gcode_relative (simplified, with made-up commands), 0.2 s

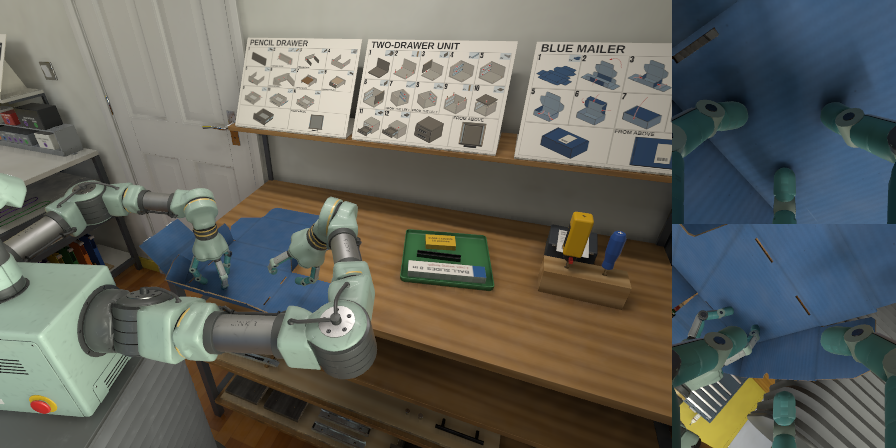R 325 -407 132, 26 58 -77, -95 1 -31, 60, tips 0 -38 147, 33 19 146, -32 19 146. L 407 -171 18, -1 1 -100, 96 -28 -1, 60, tips 0 38 146, 33 -19 147, -34 -19 147. Base. Camera -418 -634 738, 84 12 -53, 11 -99 -4

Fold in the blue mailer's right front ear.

T1 G91 G1 X-31.9 Y4.7 Z-9.9 A3.1 B4.1 C-2.0 S60.0
T2 G91 G1 X0.0 Y0.0 Z0.0 A0.0 B0.0 C0.0 S66.5
